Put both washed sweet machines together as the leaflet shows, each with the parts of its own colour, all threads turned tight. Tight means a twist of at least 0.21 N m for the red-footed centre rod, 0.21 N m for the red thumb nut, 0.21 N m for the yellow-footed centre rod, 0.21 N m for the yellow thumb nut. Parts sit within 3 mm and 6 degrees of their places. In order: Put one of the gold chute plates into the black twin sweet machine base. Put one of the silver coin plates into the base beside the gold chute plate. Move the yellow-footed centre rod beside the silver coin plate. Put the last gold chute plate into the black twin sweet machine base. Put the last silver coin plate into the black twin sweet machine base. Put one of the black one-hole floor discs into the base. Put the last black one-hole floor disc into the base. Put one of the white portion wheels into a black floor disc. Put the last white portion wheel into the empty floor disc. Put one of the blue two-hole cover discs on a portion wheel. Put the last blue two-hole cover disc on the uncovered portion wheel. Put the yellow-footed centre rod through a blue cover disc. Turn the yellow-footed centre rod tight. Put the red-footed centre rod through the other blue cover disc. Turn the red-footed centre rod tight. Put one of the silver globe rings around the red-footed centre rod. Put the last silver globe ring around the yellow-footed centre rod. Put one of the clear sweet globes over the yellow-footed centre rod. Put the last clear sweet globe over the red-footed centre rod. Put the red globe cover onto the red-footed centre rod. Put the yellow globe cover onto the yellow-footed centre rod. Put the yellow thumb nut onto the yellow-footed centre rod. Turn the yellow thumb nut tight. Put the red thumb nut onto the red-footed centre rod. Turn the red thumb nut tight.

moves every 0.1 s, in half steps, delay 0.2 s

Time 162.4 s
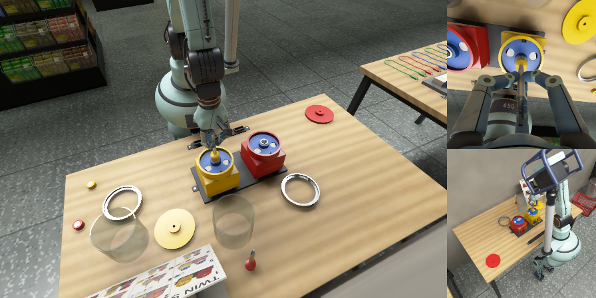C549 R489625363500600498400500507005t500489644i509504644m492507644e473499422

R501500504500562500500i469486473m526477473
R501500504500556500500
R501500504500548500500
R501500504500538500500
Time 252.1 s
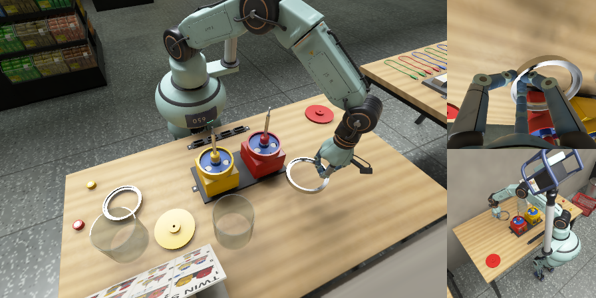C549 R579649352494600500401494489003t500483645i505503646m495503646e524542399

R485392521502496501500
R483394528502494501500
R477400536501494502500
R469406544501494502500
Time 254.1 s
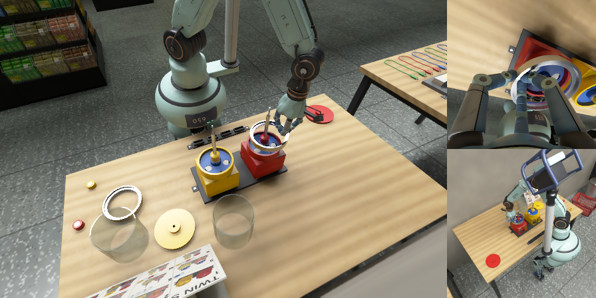C549 R550638387492600500404492472003t500483645i505503646m495503646e506511418

hold
hold
R500500500
hold
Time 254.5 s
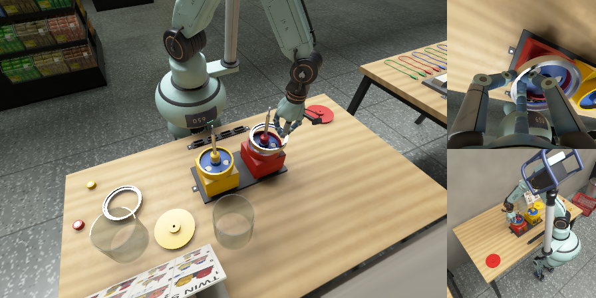C549 R550640387492600499404492472003t500483645i505503646m495503646e507512417

hold
R489506497499498502500
R479512492497498505500
R483510492497500505500
R491506496
R496508499498500501500
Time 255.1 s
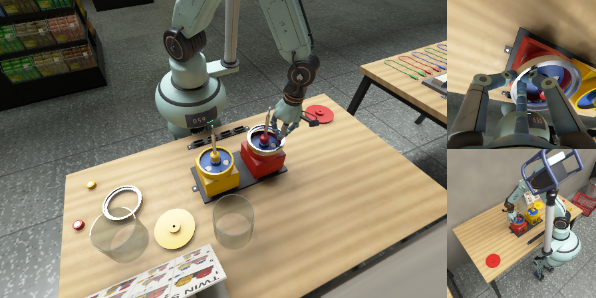C549 R547642386490600498405490472003t500483645i505503646m495503646e507512417

R500512500
R500512500
R500512500
R500508500
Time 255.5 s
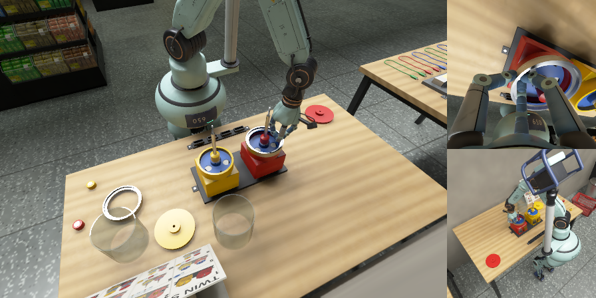C549 R546644386490599497405489472003t500483645i505503646m495503646e507513416

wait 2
Rt500517491i478486482m522487483
Rt500506497i492495495m508495495
Rt500499500i501500500m499500500
R500502500t500497500i503501500m498501500
Rt500495500i504502500m496502500
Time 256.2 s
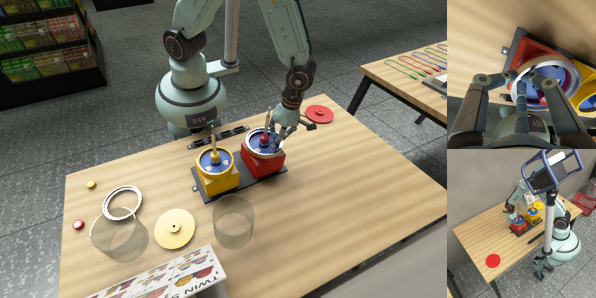C549 R546645385490599497405489472005t500482645i505504646m494504646e508514415

Rt500489501i513507500m488507500
Rt500490501i514507500m486507500
Rt500497501m490505500
Rt500504500i505503500
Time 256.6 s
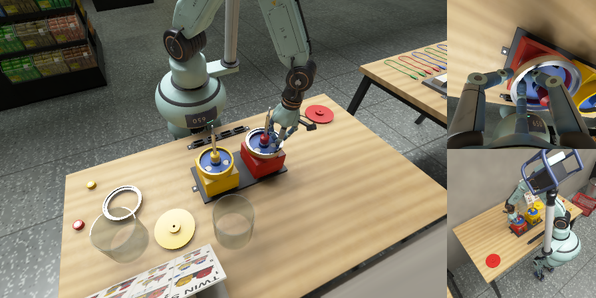C549 R546646385490599497405489472022t500474646i513508646m487508646e508514415

Rt500505500
hold
hold
hold
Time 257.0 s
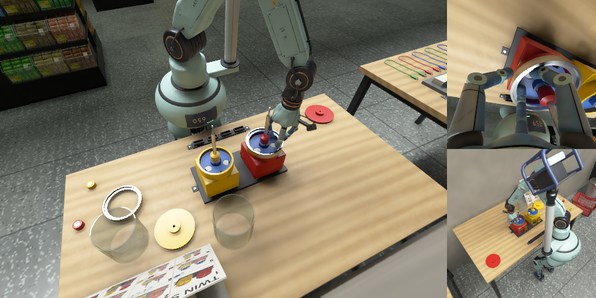C549 R546646385490599497405489472032t500476646i520512646m480512646e508514415

R500488500
R500474500
R500460500
R500448500
R498426501
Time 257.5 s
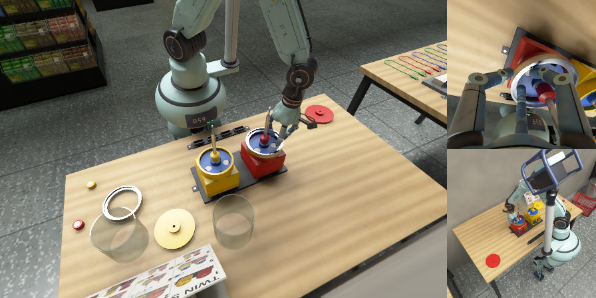C549 R546643385490599497405489472031t500476646i520512646m480512646e507513416

R496404499t500498500i502501500m498501500
R489390499
R482380497
R474380495
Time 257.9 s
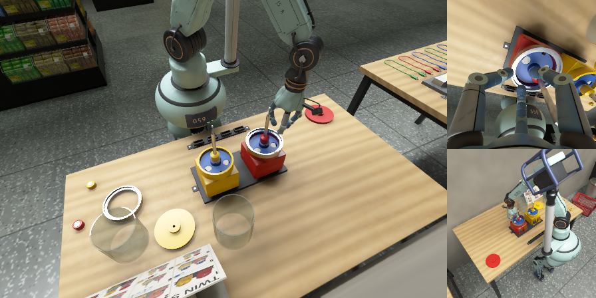C549 R546627385490599497405490472032t500476646i521513646m479512646e499505422

R462384492
R445394489501498502500
R425408486
R404436484502498501500
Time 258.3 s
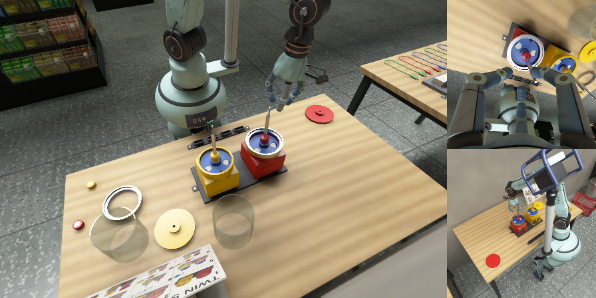C549 R540601385490599497405490472036t500474646i522513646m478513646e484497432

R387468483502498499500
R382500482500498500500
R380524482499498502500
R385544483499496502500
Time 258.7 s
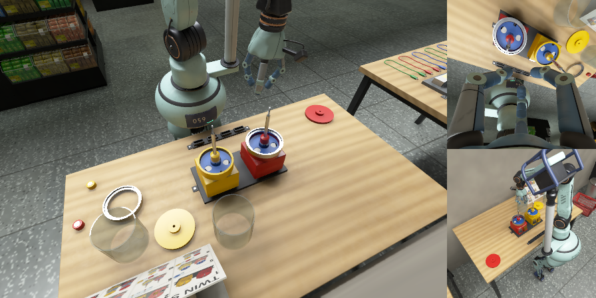C549 R520587381491600497405491470036t500474646i522513646m478513646e470493442

R389556484
R393564483501498502500
R395570482501498502500
R398576479
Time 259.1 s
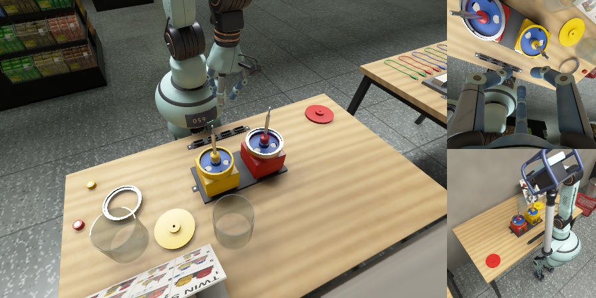C549 R495594378492600497406491468036t500474646i522513646m478513646e465492449

R402580478499498502500
R406582477499496502500
R407582475
R409582472498498501500
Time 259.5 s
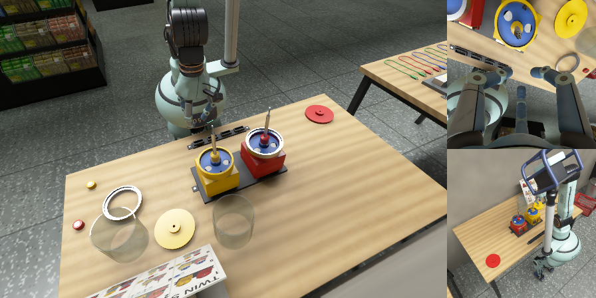C549 R473610373492600498406491466036t500474646i522513646m478513646e468493441

R410584470498498501500
R411584465499496502500
R414584462
R413586458498498501500
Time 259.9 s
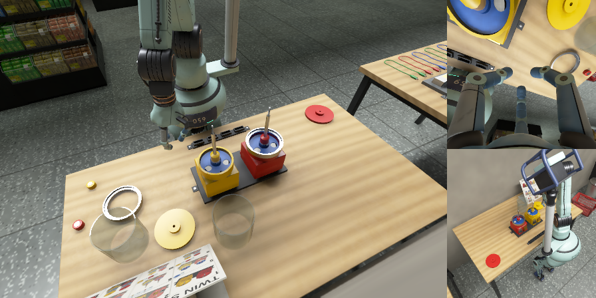C549 R453628367493600497407492464036t500474646i522513646m478513646e465498422

R416586453498498501500
R419584450
R425582449499498502500
R434574452498496501500
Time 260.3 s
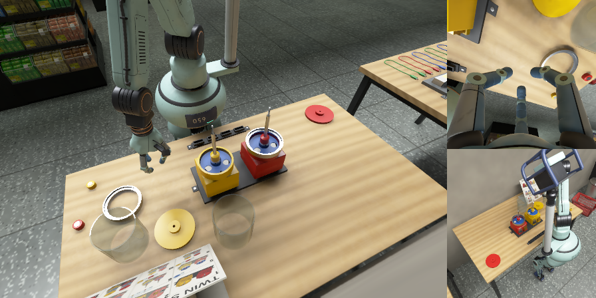C549 R435646358493600497408492462036t500474646i522513646m478513646e455509401

R447564459
R465546473
R481530485
R492516494
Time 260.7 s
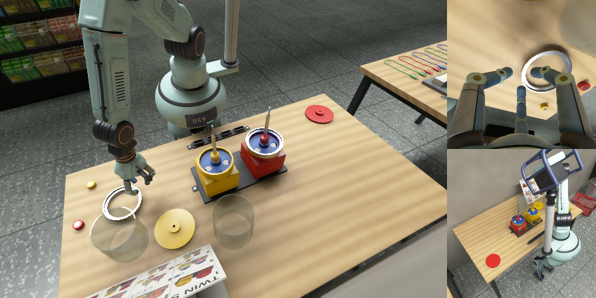C549 R421662348493600497408493461036t500474646i522513646m478513646e445523387

hold
hold
hold
hold
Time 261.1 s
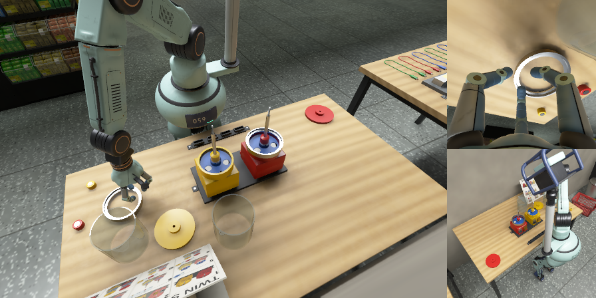C549 R418666346493600496408492461036t500474646i522513646m478513646e443527384

R498510499
R498522499
R498536499501498502500
R498544499
R498540501498500501500
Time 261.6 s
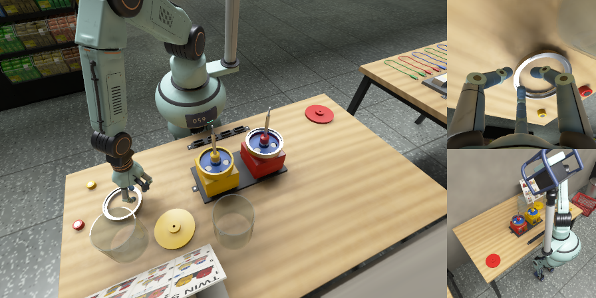C549 R418667345493600496408492461036t500474646i522513646m478513646e442529383

R498528501
R498514501
hold
Rt500503501i497498500m504498500
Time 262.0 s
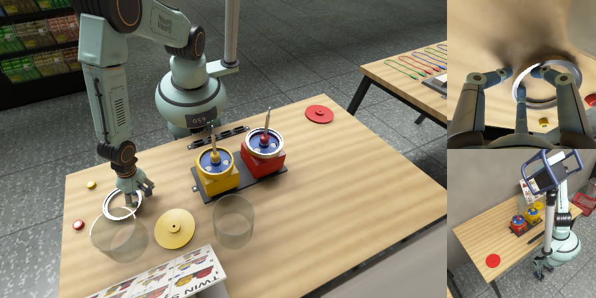C549 R418676345492600496409491460036t500474646i522513646m478513646e441535379

hold
Ri497498500
Rt500504500i497497500m504498500
Rt500504500i497498500m503498500
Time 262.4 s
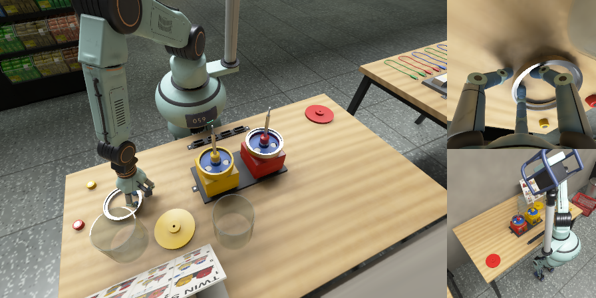C549 R418676345492600496409491460031t500476646i520512646m480512646e440535379

Rt500504500i497498500m504498500
Rt500503500i496498500m504498500
Rt500503500i496498500m504498500
Rt500503501i496498500m504497500
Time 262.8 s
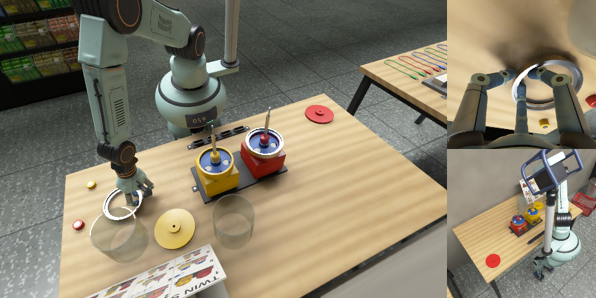C549 R418676345493600496409492460023t500480646i517510646m484510646e440535379

Rt500498501i496497500m504497500
Ri496497500m504497500
Ri496497500m505496500
R500506500i496496500m505496500
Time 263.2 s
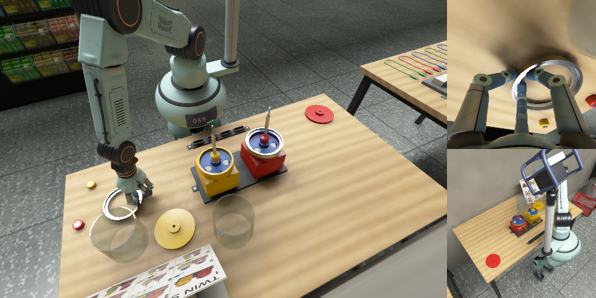C549 R418676345492600496409491460017t500482646i513509647m487508647e440535379

Ri495496500m505496500
Ri495496500m506496499
Ri494496499
Rt500508497i488492492m513492492
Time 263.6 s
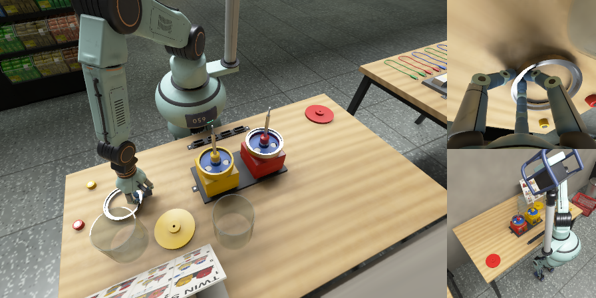C549 R418676345492600496409491460011t500480646i509506647m492506648e440535379

Rt500518492i478487482m523486482
Rt500525486i471483472m530482471
Ri472483474m529483473
Rm529483473
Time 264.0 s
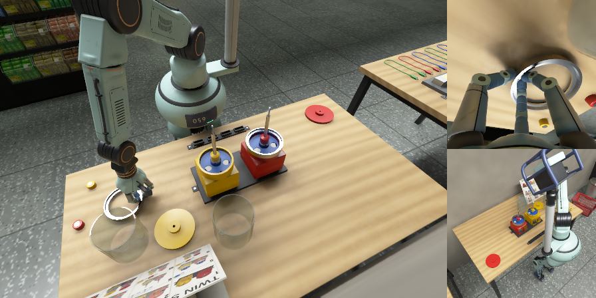C549 R418676345492600496409491460005t500481646i506504647m495504647e440535379

hold
hold
R502492501
R507478504
R525456516
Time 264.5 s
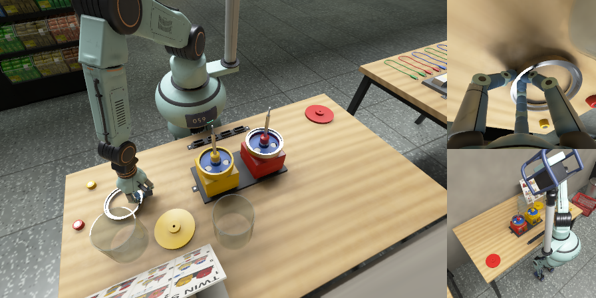C549 R418676345492600496409491460003t500482645i505503646m495503646e440535379

R543438527
R556424536
R564416542
R565414546
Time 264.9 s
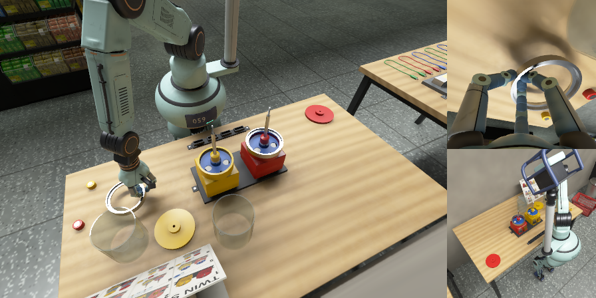C549 R422670348492600496409491460003t500482645i505503646m495503646e445527384

R566414548
R566416548
R566416548
R567414545
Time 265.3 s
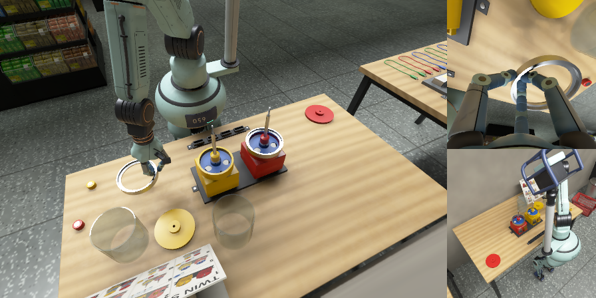C549 R437649358492600495409490460003t500482645i505503646m495503646e456510400

R568414543
R570414542
R571414538
R574414533
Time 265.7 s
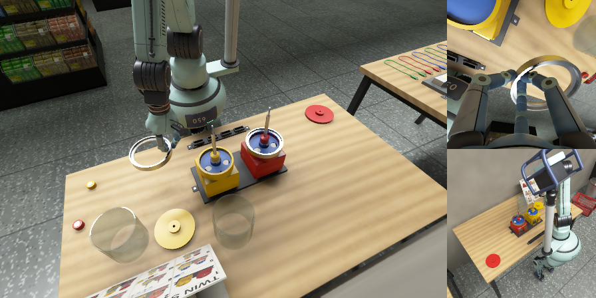C549 R450633367491600495409490460003t500482645i505503646m495503646e465498422

R577414528
R578416519504500499500
R582420512
R594434502
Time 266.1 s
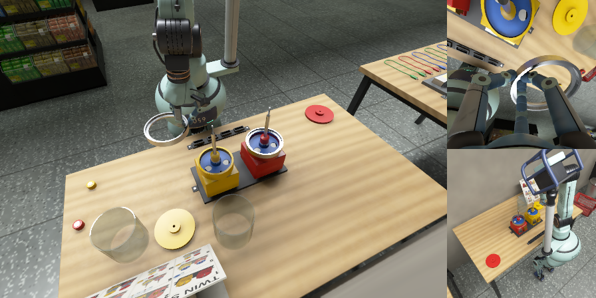C549 R468612376491599495409490460003t500482645i505503646m495503646e467493445

R602456492
R598502480
R589548470
R569584472
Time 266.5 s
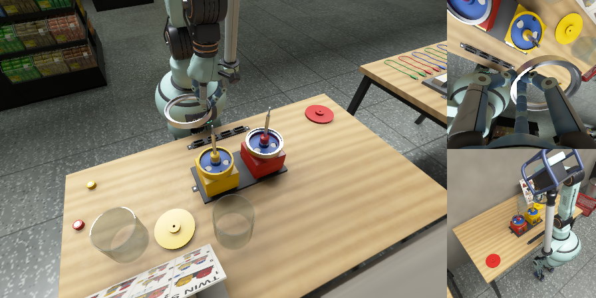C549 R485598377491600496409490460003t500482645i505503646m495503646e465492450

R548602478
R529612485
R518614489
R510606493
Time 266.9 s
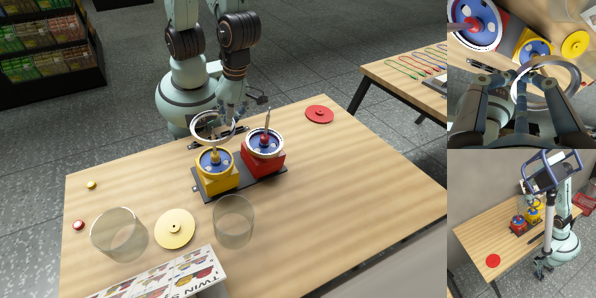C549 R503614372491600497409490460003t500482645i505503646m495503646e475496432

R505590496
R502562499
R500538500
R500516500
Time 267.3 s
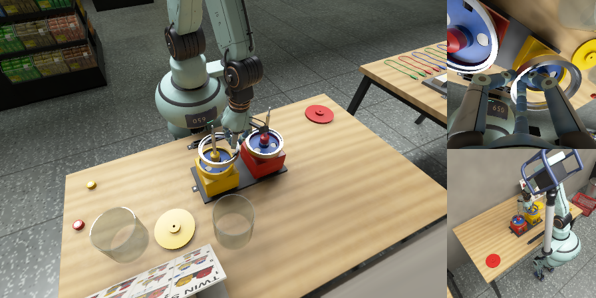C549 R505636370492600497409491460003t500482645i505503646m495503646e484503416

R500506500
hold
hold
hold
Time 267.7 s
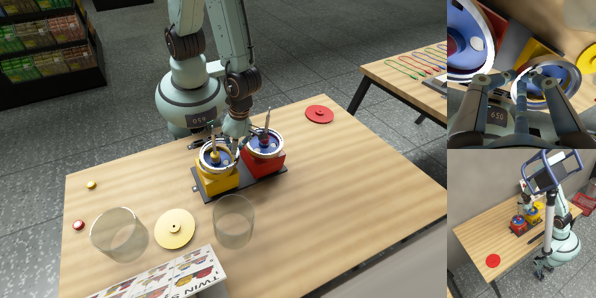C549 R506641370492600496409491460003t500482645i505503646m495503646e486506412

R488504495499500502500
R479506492499500504500
R481506493499500504500
R490504495
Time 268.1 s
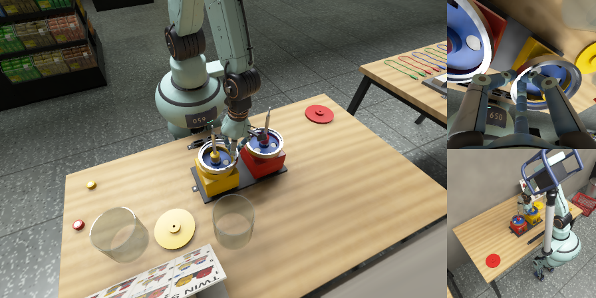C549 R504642369491600496409490460003t500482645i505503646m495503646e486506412

R496506499
R500510500
R500512500
R500512500
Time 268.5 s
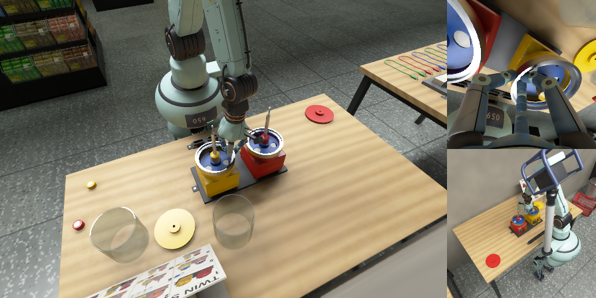C549 R502643368490599496409489460003t500482645i505503646m495503646e486507410

R500508500
hold
hold
R500502500t500523488i473484476m528483475
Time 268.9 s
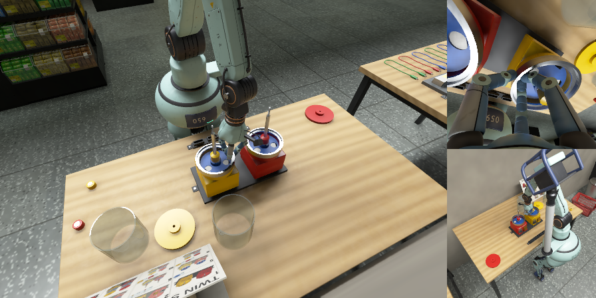C549 R502645368490599496409489460003t500482645i505503646m495503646e487508409

Rt500517492i482489484m519488483
Rt500504498i500500496m500499495
Rt500495501i514508500m486508500
Rt500493501i515508501m485508501
Rt500493502i515506503m485507503
Rt500497501m492504501
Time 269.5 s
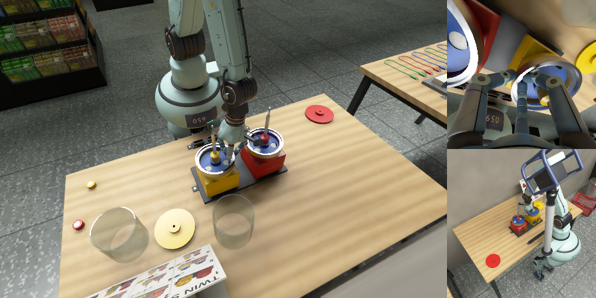C549 R502646368490599496409489460015t500480645i510508644m490507645e487508408

Ri503501501m497501501
Rt500501500
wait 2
R500488500
R500474500
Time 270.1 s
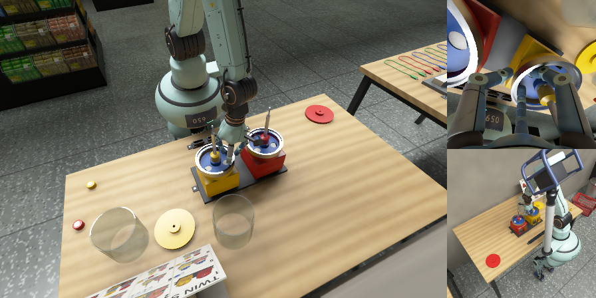C549 R502646368490599496409489460033t500476647i521512647m479512647e487508408

R500460500
R500448500
R499426498
R499402498t500494500i505503500m495503500
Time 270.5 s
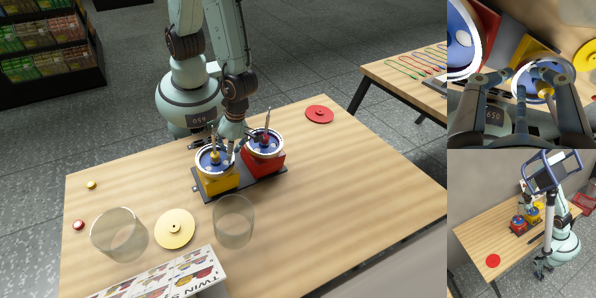C549 R502642368490599496409489460033t500476647i521512647m479512647e485505412

R494388495t500493500i506504500m494504500
R491380490t500495500i504502500m496502500
R484380482t500490500i509505500m491505500
R475390472502500499500t500495500i504502500m496502500
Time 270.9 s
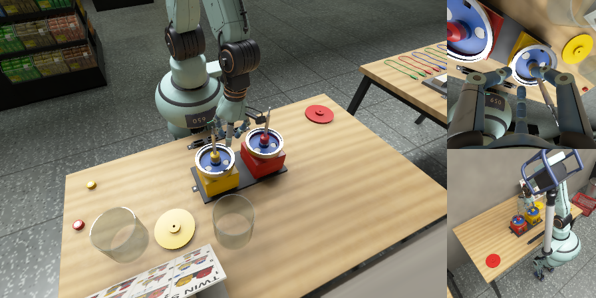C549 R501620368490599495409489460041t500471647i524514647m476514647e477498426

R452434449t500485500i513508500m487508500
R430484429501502498500t500496500i504502500m496502500
R419524419503502497500t500487500i513507500m487507500
R415544422501500498500t500496500i504502500m496502500
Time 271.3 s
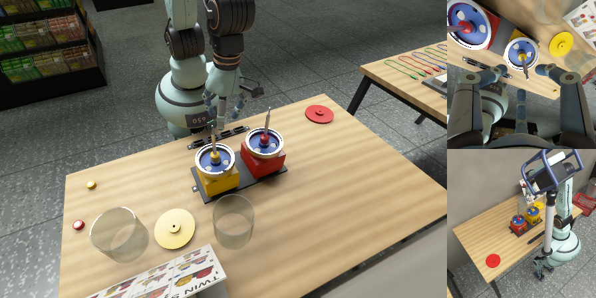C549 R495598362491599495409490460058t500462647i532518647m468518647e471495434

R410554426499500498500t500485499i513508499m487508499
R409556430499500498500t500496499i504503499m496503499
R407556431499500498500t500486500i513508500m487508499
R406556433499500498500t500495500i505503500m495503499
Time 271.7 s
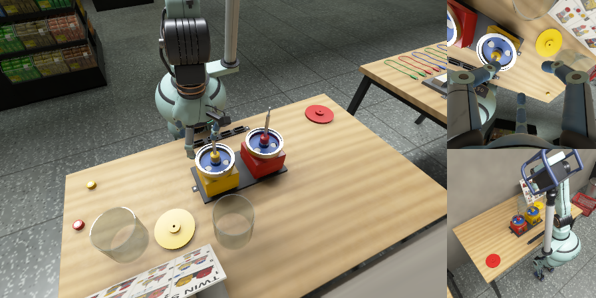C549 R477606345494600498408493461080t500451647i542524647m458524647e471499420

R404558434499500498500t500485500i514508500m486508500
R405558436499500498500t500492501i504502500m496502500
R405556438t500486500i512507500m487507500
R403558438499500498500t500488501i513507500m487507500
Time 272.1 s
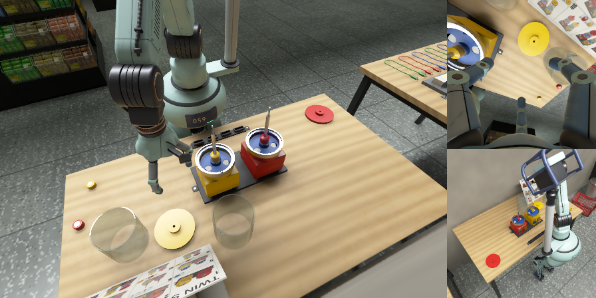C549 R457618330497600499408496461105t500439647i552530647m448530647e464507403

R403558438499500498500t500490500
R406558440499500498500t500493499
R419552449t500497499
R433546457498500499500t500499500
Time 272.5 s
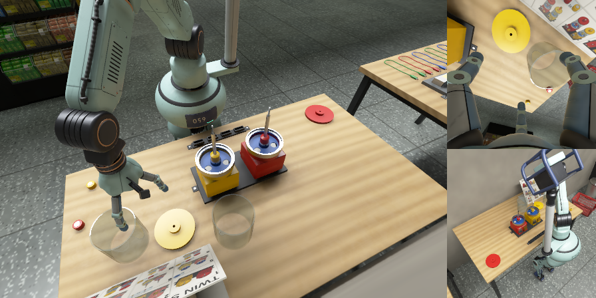C549 R436630317499600500408499461140t500422648i568539647m432539647e454521388

R454534470
R473524485t500501500
R488512493
R497506497
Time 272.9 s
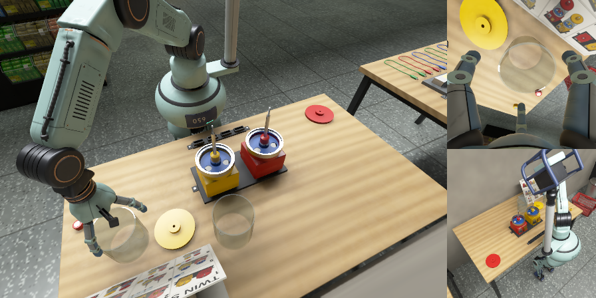C549 R421639307501600500408500461142t500420647i569540647m431540647e445533379

R499502498500500500500
hold
hold
hold
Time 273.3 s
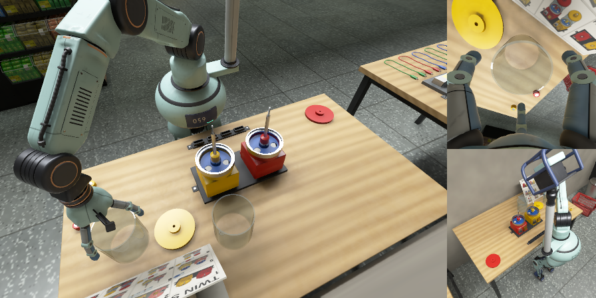C549 R420641306500600499408500461142t500420647i569540647m431540647e444535378

R500510500
R498520501
R498534501
R498542501
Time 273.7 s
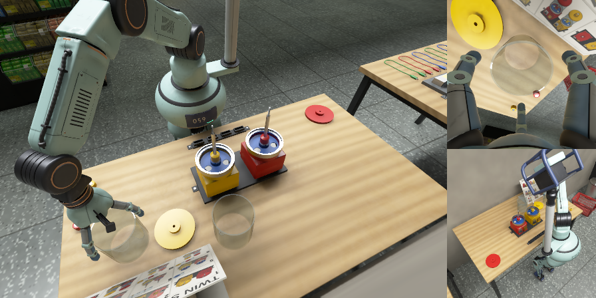C549 R420642306500600499408500461142t500420647i569540647m431540647e444536378

R498538501
R500524500
R500512500
hold
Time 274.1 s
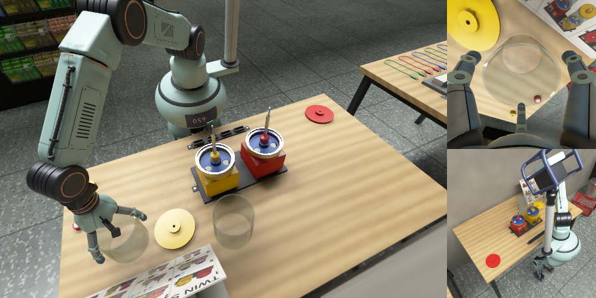C549 R419650306500600499408500461142t500420647i569540647m431540647e443540376

hold
Rt500506500i495498500m505497500
Rt500512500i490495500m510494500
Rt500511500i491495500m510495500
Rt500508499i491495499m509495499
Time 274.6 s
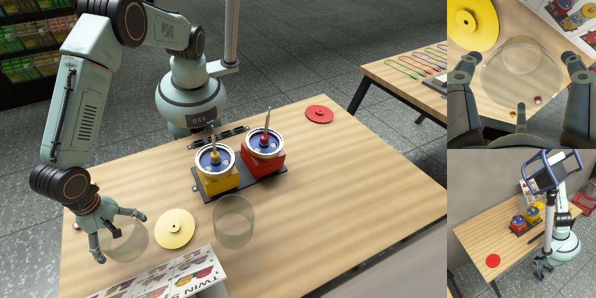C549 R419651306500600499408500461136t500424647i566538647m434538647e443540375

Rt500502500i498498499m503498499
Rt500495500i501500500m501500500
Rt500500502i493496502m507496502
R500500500501500502500t500507502i485492502m515491502
Rt500513502i481489501m519489501
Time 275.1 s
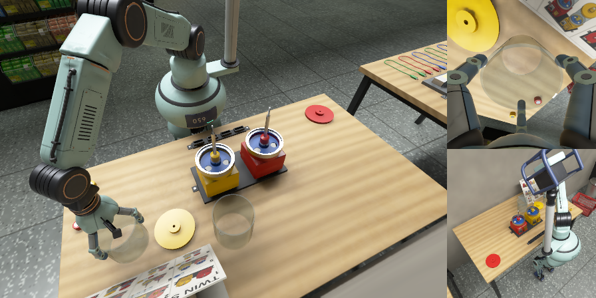C549 R419651306500600499408500461122t500429647i560534647m441534646e443540375

Ri482490501m518490501
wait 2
R502488499
R502472501m518490501
R509450510
